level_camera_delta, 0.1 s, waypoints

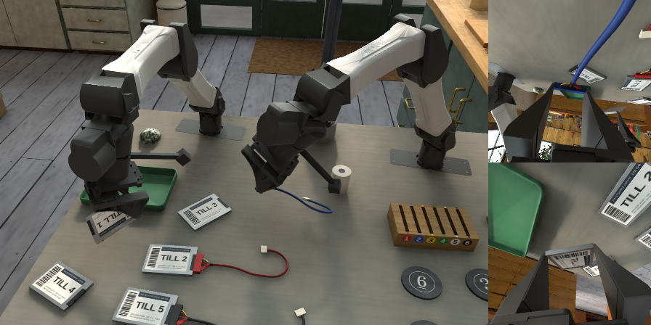R -225 589 626, -25 97 1, 50 14 -85, 69. L 49 586 680, -55 77 32, -47 3 -88, 45. Camera 687, 0 62 79, 100 0 0

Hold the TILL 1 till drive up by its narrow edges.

R549493550497416476490 L501500500500500500490
